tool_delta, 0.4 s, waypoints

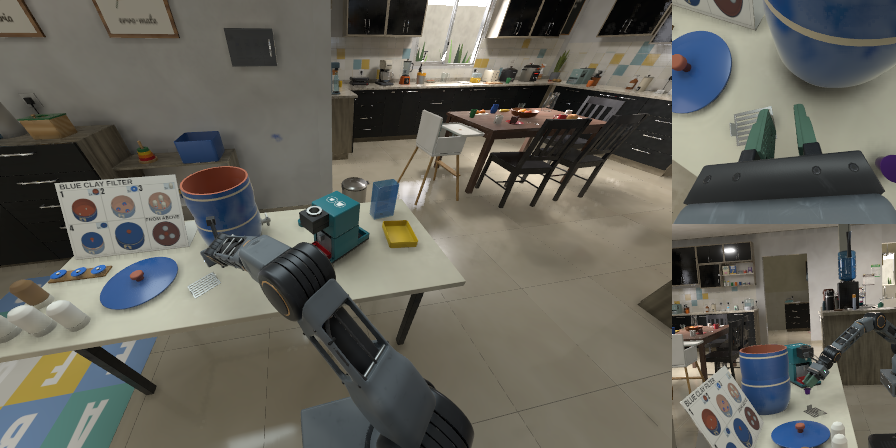R -400 550 539, -52 65 56, 73 0 68, 26. Base. Camera 666, 0 62 79, 100 0 0

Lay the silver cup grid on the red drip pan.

R478463556507500495500
